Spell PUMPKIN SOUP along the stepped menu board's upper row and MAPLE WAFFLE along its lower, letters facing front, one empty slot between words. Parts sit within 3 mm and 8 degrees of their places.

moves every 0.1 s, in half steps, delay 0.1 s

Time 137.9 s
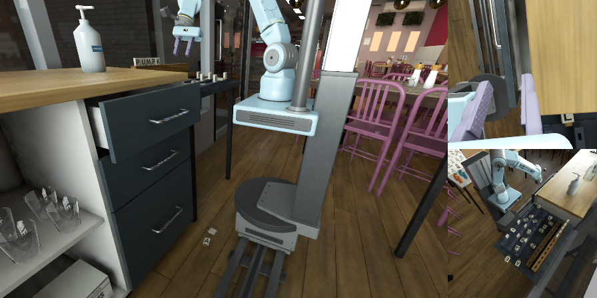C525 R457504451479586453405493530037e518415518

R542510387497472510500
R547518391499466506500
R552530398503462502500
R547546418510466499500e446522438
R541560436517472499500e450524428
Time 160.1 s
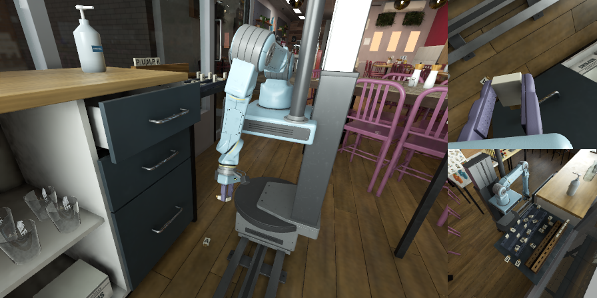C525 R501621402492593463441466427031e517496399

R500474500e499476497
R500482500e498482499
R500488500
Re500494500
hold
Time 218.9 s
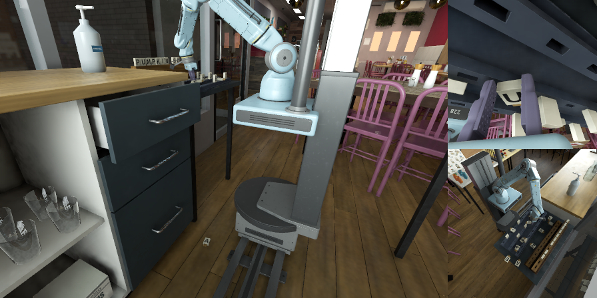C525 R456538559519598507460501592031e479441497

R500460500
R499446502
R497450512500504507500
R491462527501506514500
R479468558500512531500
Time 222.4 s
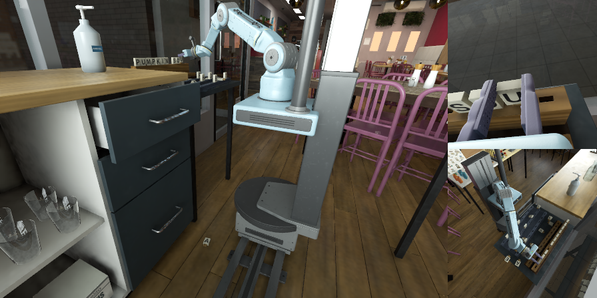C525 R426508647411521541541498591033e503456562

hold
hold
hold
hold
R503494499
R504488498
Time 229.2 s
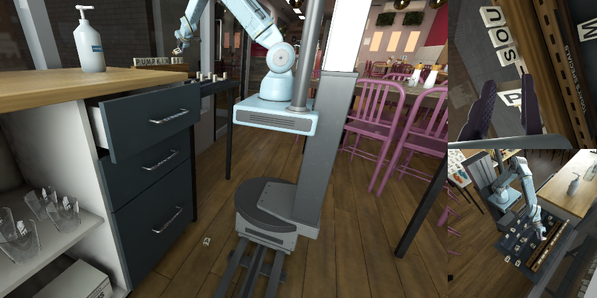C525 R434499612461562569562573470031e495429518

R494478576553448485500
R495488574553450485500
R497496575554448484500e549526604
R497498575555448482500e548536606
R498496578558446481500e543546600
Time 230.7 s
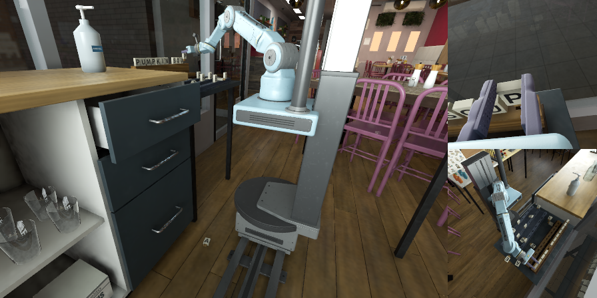C525 R431504656411521541542501591031e512459570

R500504500
hold
R500500500
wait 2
R500502500
R501504498
R499508497
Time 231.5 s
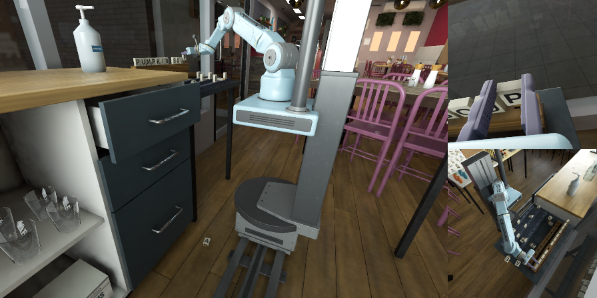C525 R431505656411521541542501591031e512460570

R498508499
R498512499
R500510500
R500508500
R500506500
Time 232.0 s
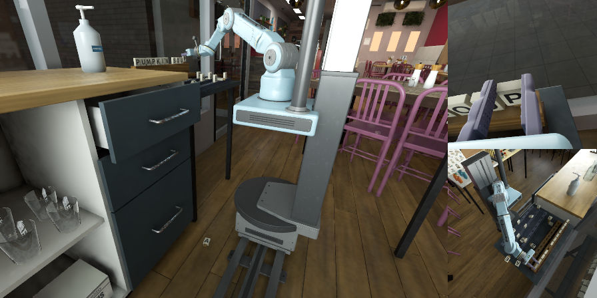C525 R430508656411521541542501591031e511461570

R500502500500500500510
R500502500500500500506
hold
hold
hold
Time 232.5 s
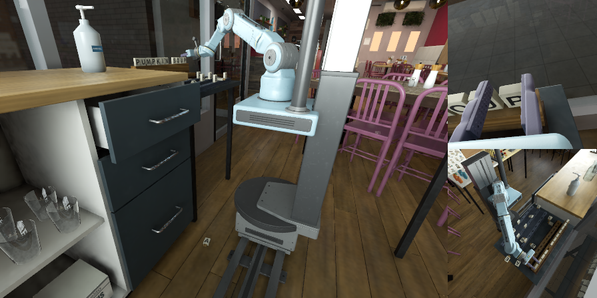C525 R430508656411521541542501591037e511461570

hold
R503494499
R504490498
R508488491496500495500
R510494480490498489500
R513512459480494474500
R516534442473492460500
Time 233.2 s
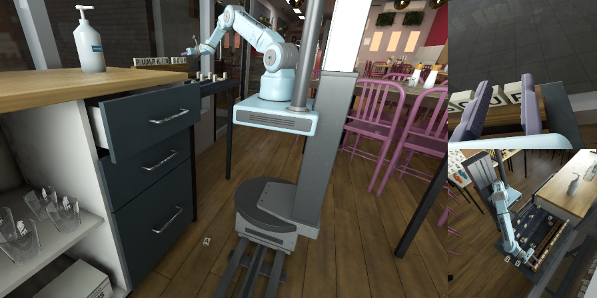C525 R432507652412529539541503591037e511455567

R520542432469492454500
R523544430468492448500
R527546428469494442500
R528548426472496434500
R530548422474500431500
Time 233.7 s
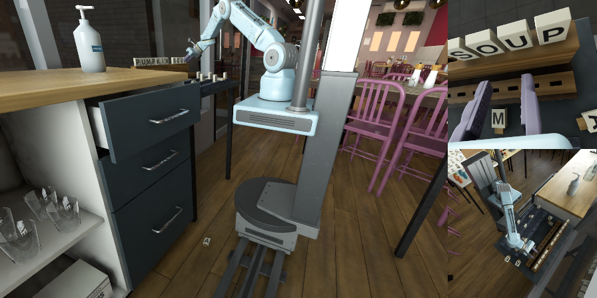C525 R439519634436575518538510592037e501449554

R532550419475504425500
R534544425477508426500
R526534441483508439500
R520524458489508456500
R509520477495504478500
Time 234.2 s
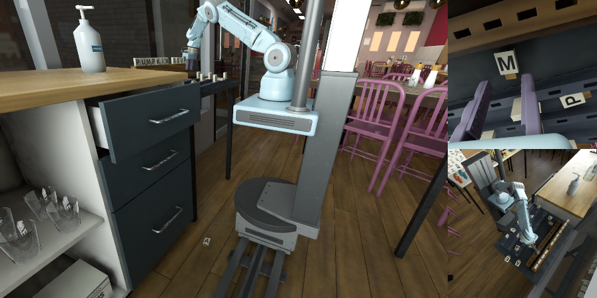C525 R447529615493600502547501588037e486456544

R503520490498500492500
R499516497
R498510499498500499500
R500506500
hold
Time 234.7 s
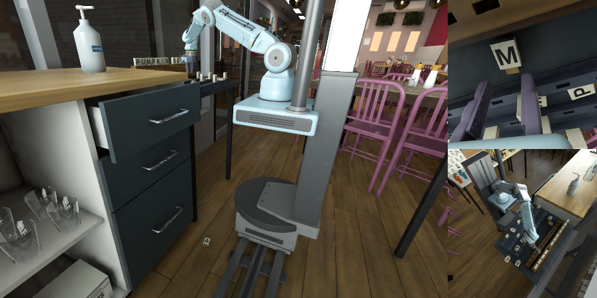C525 R448533613500600500548500588037e485458544

hold
R500530500
R500558500
R498556499
R499534497
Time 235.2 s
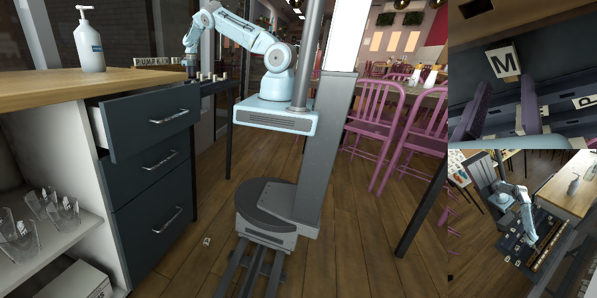C525 R448542613500600500548500588037e483462545

R499516497
R498508499500500500487
hold
R499500497
hold
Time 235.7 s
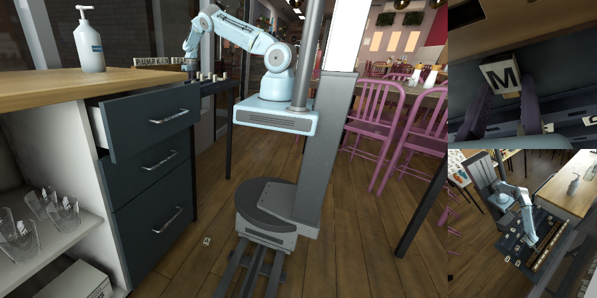C525 R447545612500600500548500588031e482463544

hold
hold
R502500501500500500490
hold
R500500500
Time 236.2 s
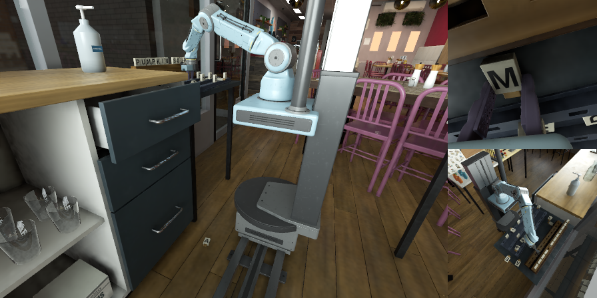C525 R448545612500600500548500588031e482463544

hold
hold
R500494500
R500484500
R501470498500504500500
R502458492500512500500
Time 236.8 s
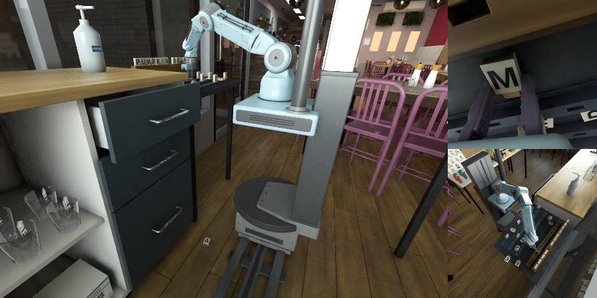C525 R448540612500600500551500586031e483462544

R508458479500530500500
R514466464498552499500
R521472450498576499500
R525480438500592500500
R527496435501598498500
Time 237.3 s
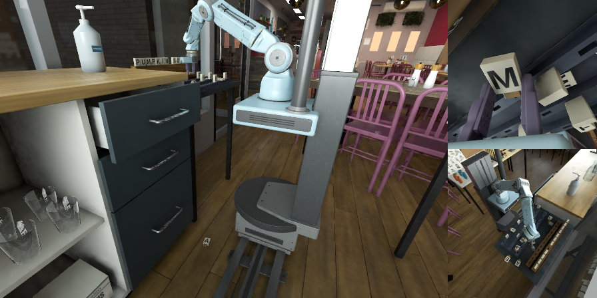C525 R453532599500600500592500538031e482450531

R526510437499598497500
R524520444498584499500
R520522456500566500500
R511520474501540498500
R504518489501518498500
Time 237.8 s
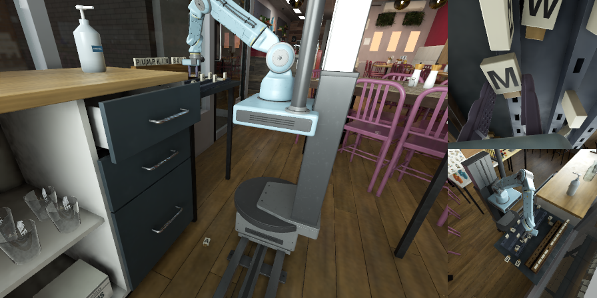C525 R457537588501600500598499479031e479447519

R502514497
R500510500
R500506500
R500504500499500502510
R500502500499500502506
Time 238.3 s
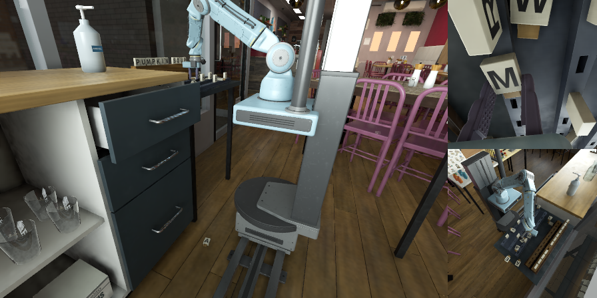C525 R458539587501600500597499476031e478448519

hold
hold
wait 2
R500496500
R500490500
R502480501498500499500
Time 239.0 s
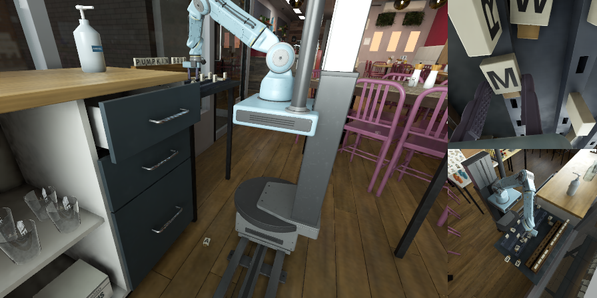C525 R458538587500600500597500476037e478448519

R505476503496500500500
R506478517485502505500
R504482528475502511500
R505490531475500511500
R504496521481500508500
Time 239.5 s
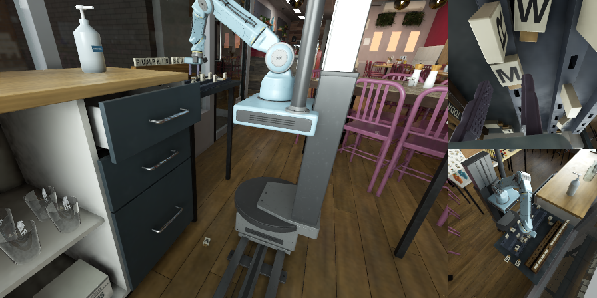C525 R459533592495599485597501476037e484447530

hold
R501500503497500501500
hold
hold
R501516498498500499500
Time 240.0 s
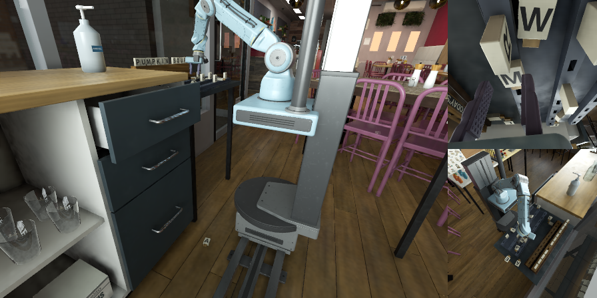C525 R459533594494598480597501476037e485448533

R504528498
R503528499499500497500
R500516500
R497508501500500500500
R497504501500500500487
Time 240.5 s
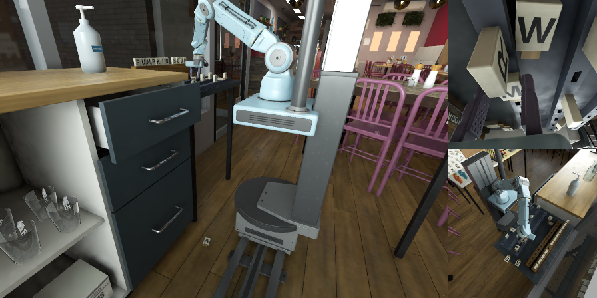C525 R459539593495598480597500476037e483451534

R500502500500500500500
R498500499
hold
hold
hold
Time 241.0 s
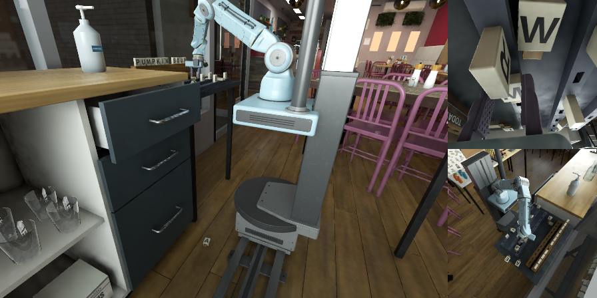C525 R459539593495598480597500476031e483451534

R500500500500500500490
hold
hold
R500494500
R500488500
R497480498500496504500
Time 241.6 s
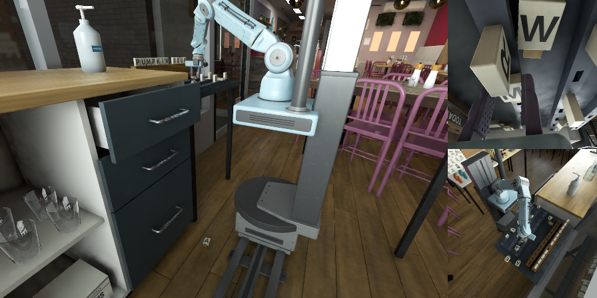C525 R459538593495598480597500476031e484450534

R488476493499488509500
R475480480502474520500
R458488468504462533500
R444488457508454545500
R435488452512452554500
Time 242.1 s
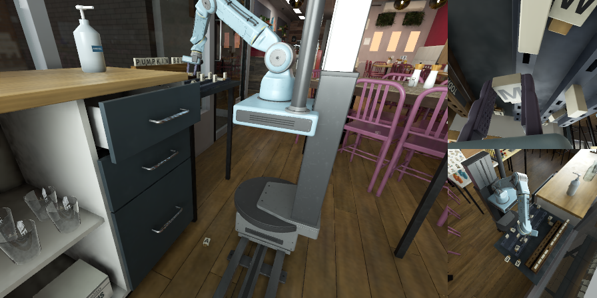C525 R450533587477595479597524503031e487443531

R434486451516458554500
R436486455520468552500
R437486453524474549500
R439486454528480547500
R441486458530484544500
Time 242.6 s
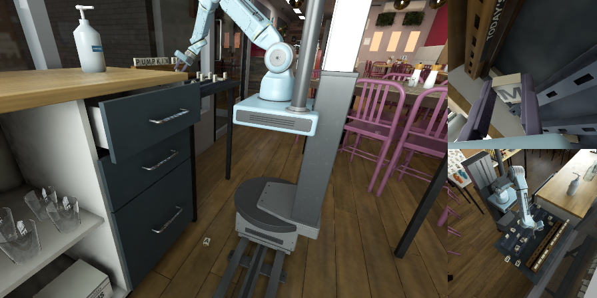C525 R432529574440579485569561539031e493435527

R444486462532488540500
R445488463537492536500
R448488462539496533500e480500455
R452488467539500528500
R451488468546500525500
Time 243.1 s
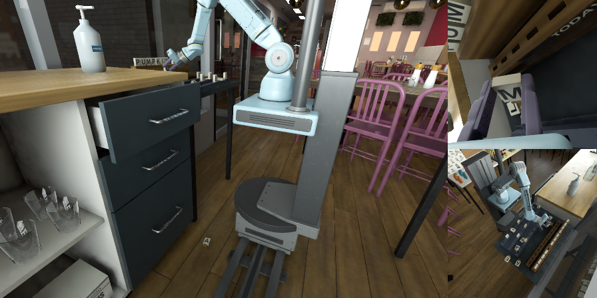C525 R417526563418557504546561564031e490434518

R453488469549502523500
R452488467551504519500
R451486466558506516500
R451486466564506513500
R456488469563504508500
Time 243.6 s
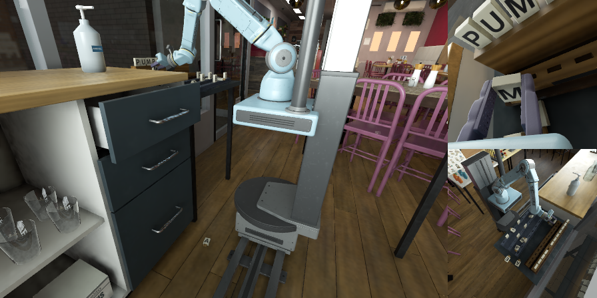C525 R404522554411533531540527587031e478443493

R463490473556504503500
R472496485538504502500
R480506495518502501500
R487510502
R493508503502500501500
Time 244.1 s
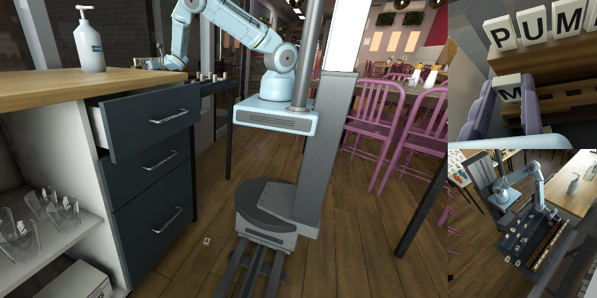C525 R397522551411521541542501591031e471453479

R496506502
hold
hold
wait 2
R500504500
R500508500
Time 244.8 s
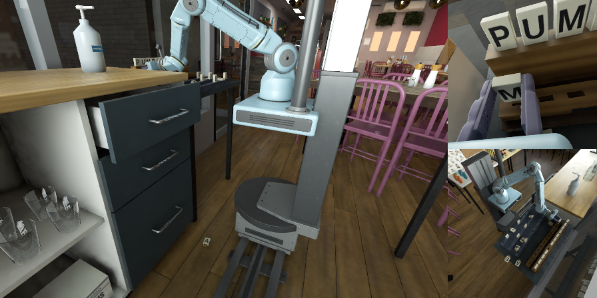C525 R396523551411521541542501591031e471455479

R500510500
R500508500
R500510500
R500512500
R500512500
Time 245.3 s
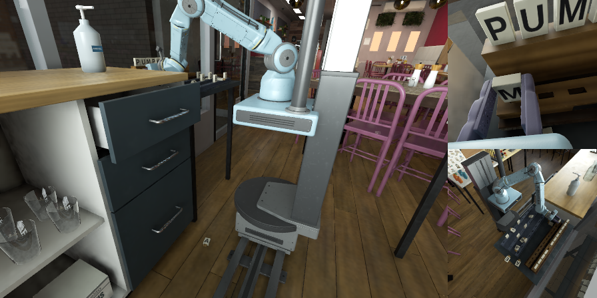C525 R396526551411521541542501591031e469457479

R500508500
R500506500501500498510
R500504500501500498506
hold
hold
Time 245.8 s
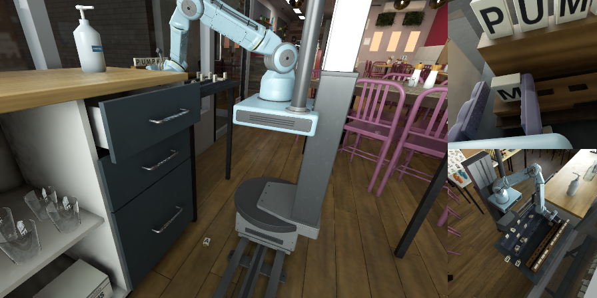C525 R396527551411521541542500591037e469458479

hold
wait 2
R505498499
R515494495
R533486487
R553480478500496500500
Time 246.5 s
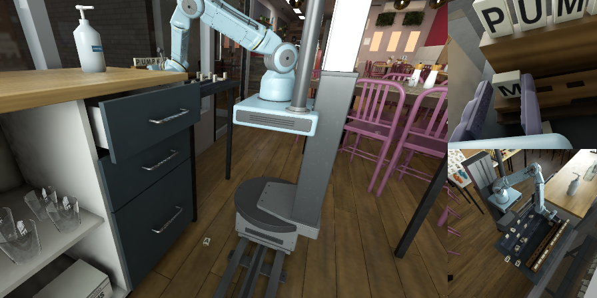C525 R400526549411521541542500591037e470455478

R574470463495484497500
R584466450489470491500
R576468447485458486500
R563474445481450484500
R561476445479446480500e552438550
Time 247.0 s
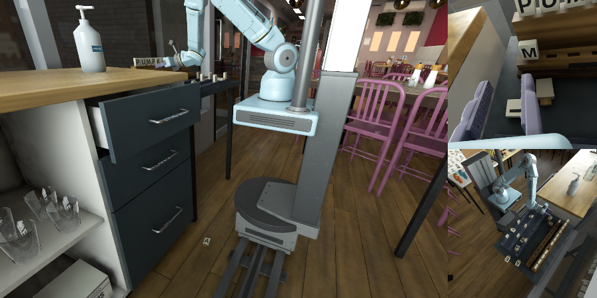C525 R420518537406532511514508599037e484435485

R559476444477448477500
R560476443476450474500
R563478442477454472500
R573476432476464462500
R582476421478476454500e575448473
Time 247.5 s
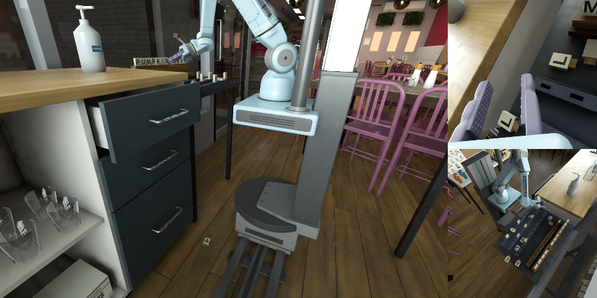C525 R440511518425554461477534591037e499421492

R579478412484490446500e584448453
R570480407488498439500e592450452
R558482411488502442500e581462462
R548486417489504444500
R541486415492504444500
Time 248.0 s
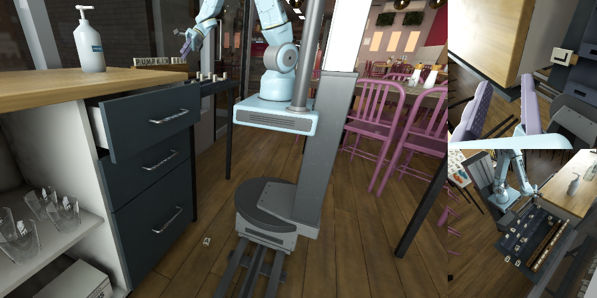C525 R456506495459577452498552586037e521410481

R538486413492504446500
R538486406490506447500
R540486398488508446500
R541486392489508449500
R541490392492510458500e516500473
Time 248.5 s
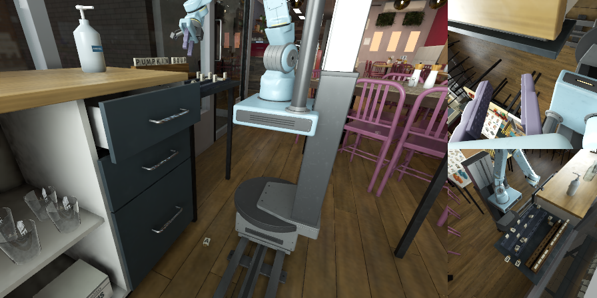C525 R466503468497584446529553580037e528408475

R544494391495512469500e526496476
R545504394501514482500e540492484
R544518400511520493500e545490487
R542534406522528495500e541494478
R542550411527536493500e530502457
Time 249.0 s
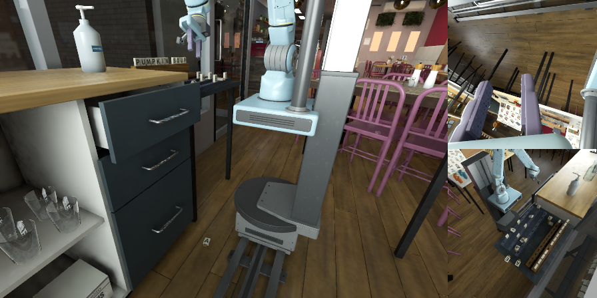C525 R478506440502588452551541576037e538406469

R538562418531540491500e521516431
R535568426532542486500e516528407
R535574430531544484500e514542387
R536578433530546481500e509552384
R534584436527546479500e499560390
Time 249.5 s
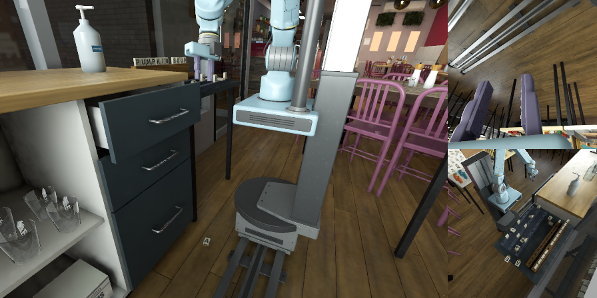C525 R488525419502598480582510557037e542416443

R533590441523544477500
R531592444519542476500
R529596448515540479500
R524602456508532486500
R519606465502524492500
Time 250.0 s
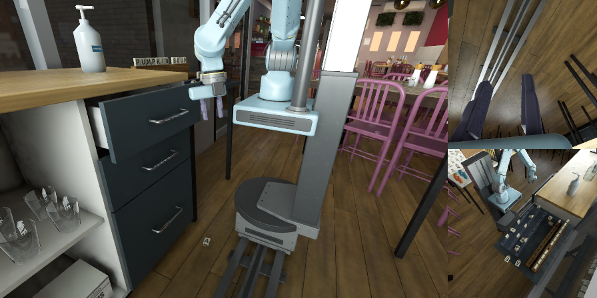C525 R497552404516598493596486523037e537436418

R513610470496518495500
R511610474491514499500e456574460
R510610476488512500500e452578467
R509610477486510501500e446580473
R506610483483508501500e443586478
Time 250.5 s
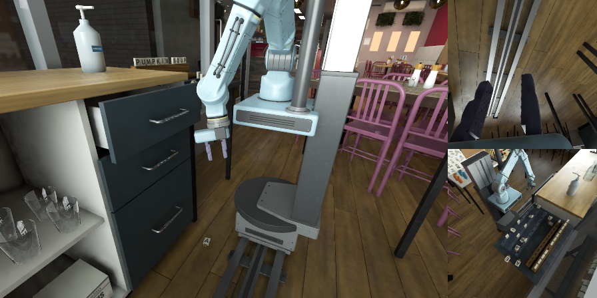C525 R500583397517597483598484510037e525458407

R507610485480506502500e451596477
R504608486477506503500e462604477
R502604489479504504500e473608479
R498592492482502503500e479598485
R499568495485502502500e486574492
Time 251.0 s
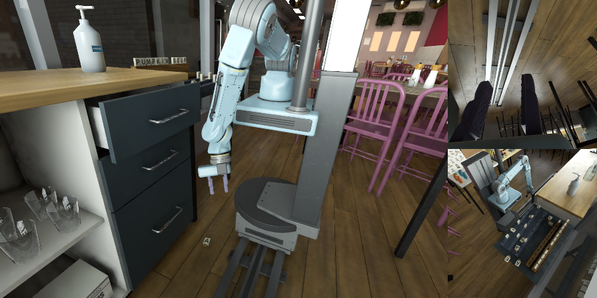C525 R501612393515593465599487508037e515486401

R498540499489502503500
R498518499
R498504499
R500502500
hold
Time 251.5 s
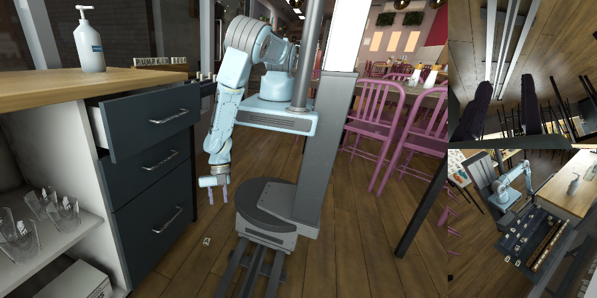C525 R501618393513591461599489508037e514493401

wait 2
R500504500
R500510500e500510500
R500516500e500516500
R500522500e500522500
R500528500e500530500
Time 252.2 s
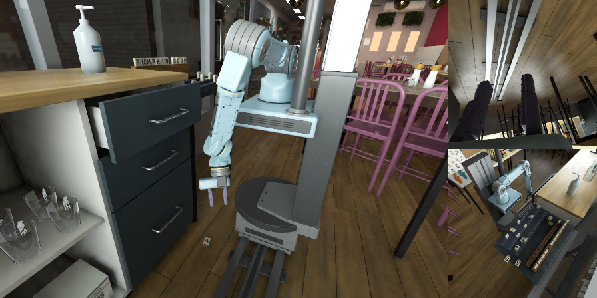C525 R501622393513591461599489508037e514496401

R500536500e500538500
R498540499e500542500
R498544499e500546500
R500550500e497552501
R500548500e500548500
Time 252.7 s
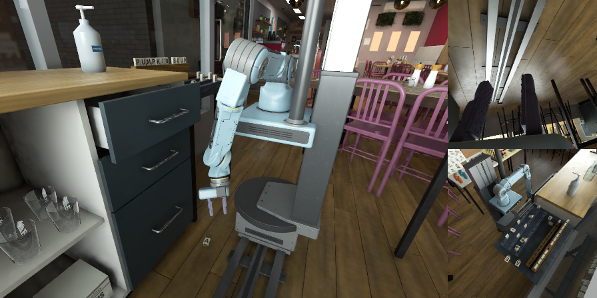C525 R501634393513591461599489508037e513508401

R500542500e500542500
R500542500e500544500
R500542500e500542500
R500540500e500542500
R500538500e500540500
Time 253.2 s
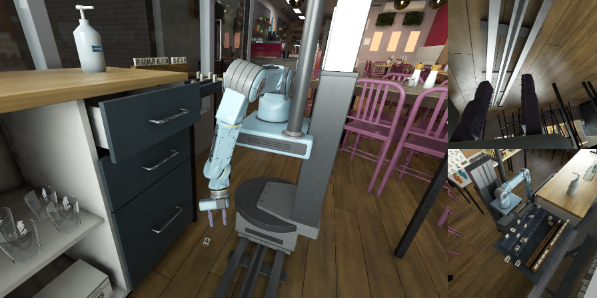C525 R501646393513591461599489508037e513520400

R500536500e500536500
R500536500e500536500
R500536500e500536500
R500536500e500538500
R500538500e500538500
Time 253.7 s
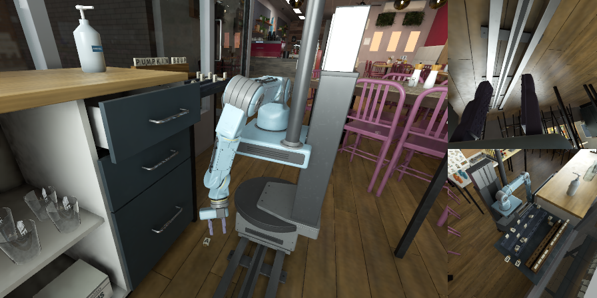C525 R501656393513591461599489508037e514530400

R500538500e500538500
R500538500e500538500
R500538500e500540500
R500534500e500534500
R500532500e500532500
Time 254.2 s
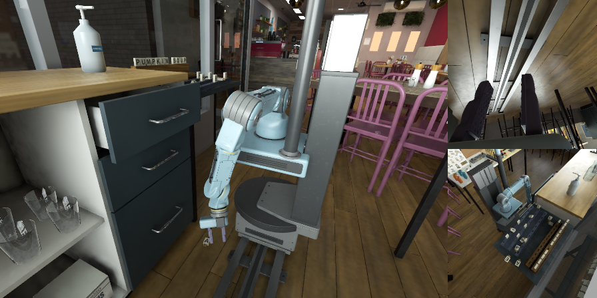C525 R501667393513591461599489508037e513541400

R500532500e500532500
R502536501e500536500
R500538500e500538500
R500534500e500534500
R500530500e500532500
